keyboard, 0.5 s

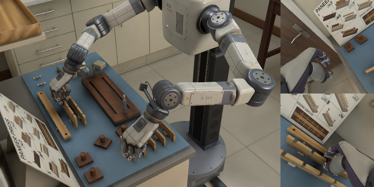R -365 887 1126, 0 100 0, -86 0 -52, 2, tips 15 37 124, 24 55 125, 6 55 125, -10 40 61, -21 39 55. L -40 784 725, 0 100 0, 86 0 52, 20, tips 15 -29 124, 24 -64 125, 6 -64 125, -9 -40 66, -21 -39 60. Base. Camera 1758, -2 60 80, 100 3 0

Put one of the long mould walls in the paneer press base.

R> d74 r79 w32 x2 ring 0 0 -3 little -1 1 -2
